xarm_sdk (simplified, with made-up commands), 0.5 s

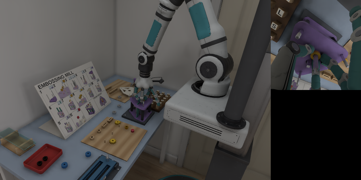R 406 -51 121, 0 0 -100, 25 97 0, 20, tips 0 -19 146, 94 -31 143, 10 14 147, -11 14 147, -94 -31 142. Base. Camera -65 792 686, 47 -75 -46, -83 -55 5
arm.set_servo_cartesian([406.4, -51.4, 121.2, -179.9, -0.2, 165.6])
arm.set_gripper_position(109)
arm.move_thumb(0.0, -18.8, 146.4)
arm.move_index(93.7, -30.7, 143.0)
arm.move_middle(10.1, 14.5, 147.0)
arm.move_ring(-10.7, 14.4, 147.0)
arm.move_little(-93.9, -30.7, 142.4)
base.move(0.0, 0.0, 0.0)

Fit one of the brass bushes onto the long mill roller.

arm.set_servo_cartesian([406.6, -51.3, 128.6, -179.8, -0.2, 165.6])
arm.set_gripper_position(154)
arm.move_thumb(0.0, -21.2, 146.5)
arm.move_index(94.2, -31.1, 142.3)
arm.move_middle(12.9, 17.7, 146.8)
arm.move_ring(-14.0, 18.4, 146.8)
arm.move_little(-93.5, -30.6, 142.6)
base.move(0.0, -0.1, 0.0)
